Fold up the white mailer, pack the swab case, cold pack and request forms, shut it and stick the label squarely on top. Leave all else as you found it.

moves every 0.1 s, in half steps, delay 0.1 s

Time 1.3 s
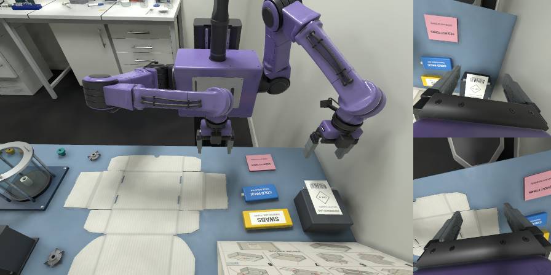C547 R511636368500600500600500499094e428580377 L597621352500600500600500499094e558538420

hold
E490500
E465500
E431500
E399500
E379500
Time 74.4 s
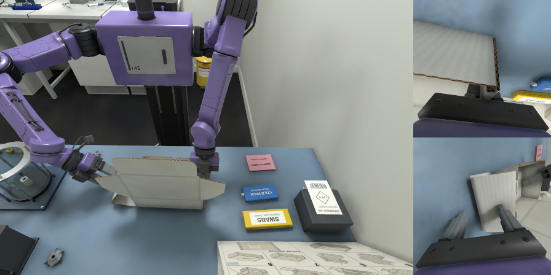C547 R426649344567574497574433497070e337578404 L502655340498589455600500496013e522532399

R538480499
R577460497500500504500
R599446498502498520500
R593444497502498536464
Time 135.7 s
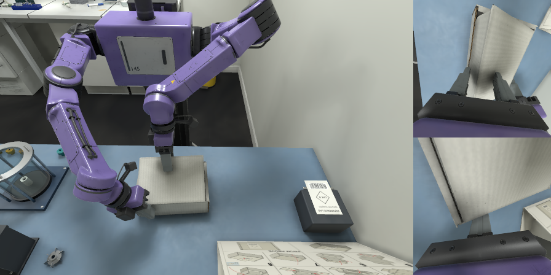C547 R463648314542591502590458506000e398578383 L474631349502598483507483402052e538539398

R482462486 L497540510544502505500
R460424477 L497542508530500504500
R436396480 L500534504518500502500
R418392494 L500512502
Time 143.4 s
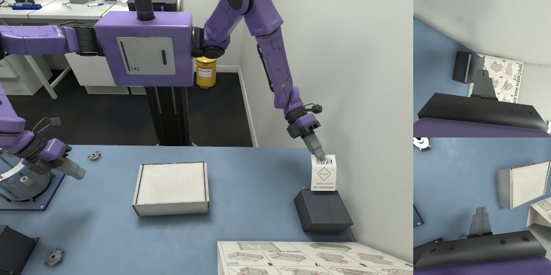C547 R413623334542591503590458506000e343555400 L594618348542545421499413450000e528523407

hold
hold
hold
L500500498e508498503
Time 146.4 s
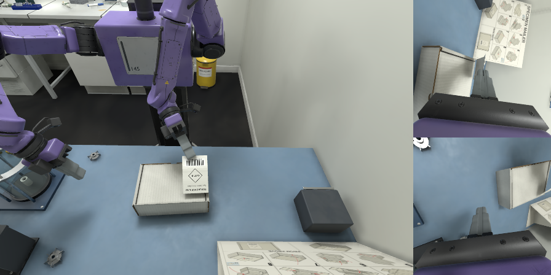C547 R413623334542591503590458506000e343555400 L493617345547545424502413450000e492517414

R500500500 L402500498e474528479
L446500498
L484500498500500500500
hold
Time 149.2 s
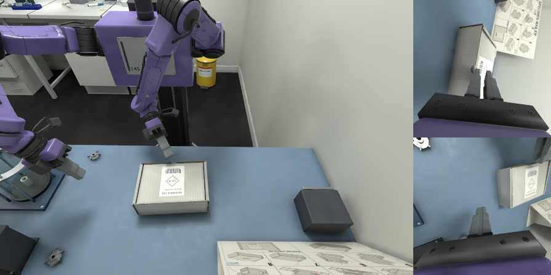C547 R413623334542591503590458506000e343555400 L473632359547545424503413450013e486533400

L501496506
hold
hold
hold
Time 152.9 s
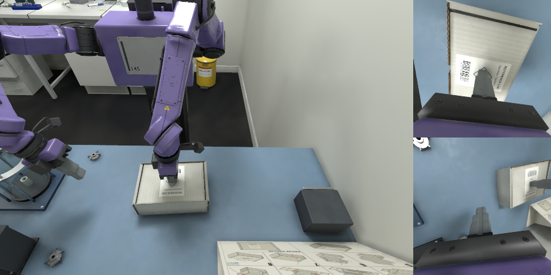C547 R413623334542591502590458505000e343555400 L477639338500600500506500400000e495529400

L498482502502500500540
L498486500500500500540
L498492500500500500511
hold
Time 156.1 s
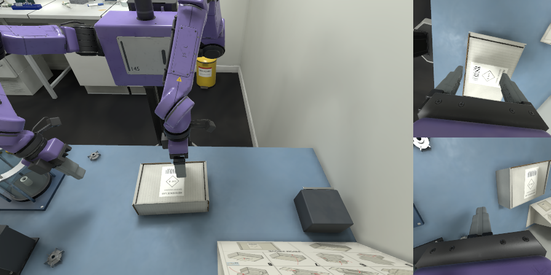C547 R413623334542591503590458506000e343555400 L487624347500600499506499400084e502517412

L591474577e546460568
L566482556
L536490533
hold
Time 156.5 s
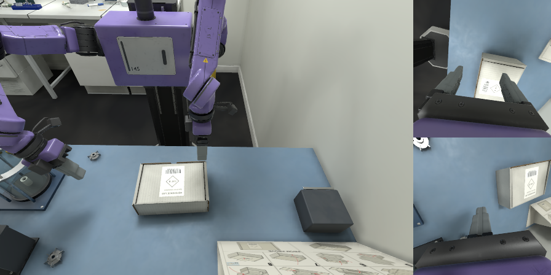C547 R413623334542591503590458506000e343555400 L502619359500600499506499400084e510510423

hold
hold
hold
hold
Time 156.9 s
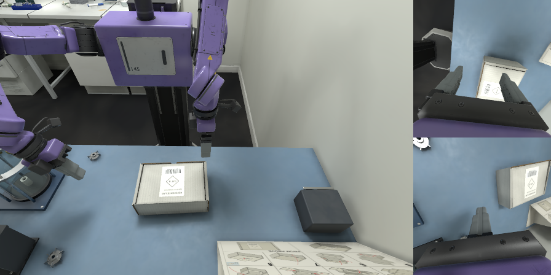C547 R413624333542591503590458505000e343555400 L503619360500600500506500400084e511509424

hold
L502500500
hold
hold
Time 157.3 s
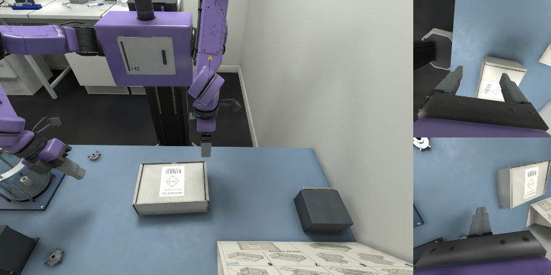C547 R413623334542591503590458506000e343555400 L503619360500600500506500400084e511509424

hold
R500500500500500500540
R500500500500500500540
R500500500500500500540
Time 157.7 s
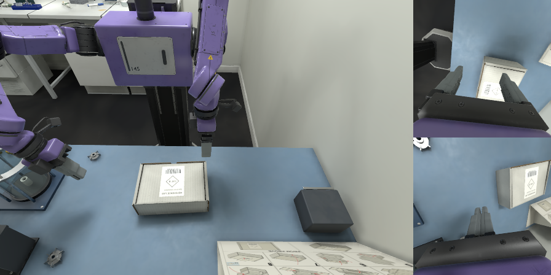C547 R413623334542591502590458505019e343555400 L503619360500600500506500400084e511509424

R500500500500500500540
R500500500500500500532
hold
hold
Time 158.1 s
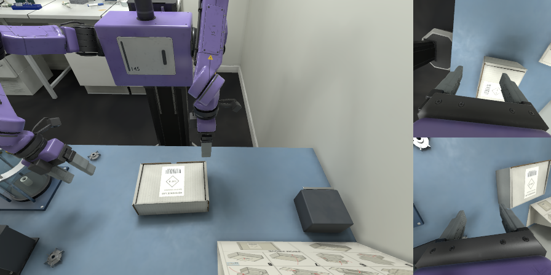C547 R413624333542591503590458505075e343555400 L503619360500600500506500400084e511509424

hold
hold
hold
hold
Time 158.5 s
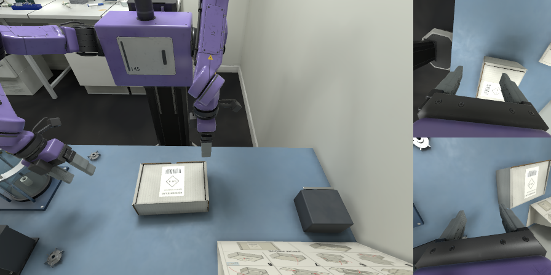C547 R413624333542591503590458505075e343555400 L503619360500600500506500400084e511509424

hold
hold
hold
hold
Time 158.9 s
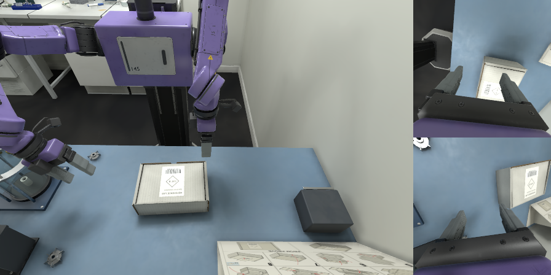C547 R413624333542591503590458505075e343555400 L503619360500600500506500400084e511509424

done
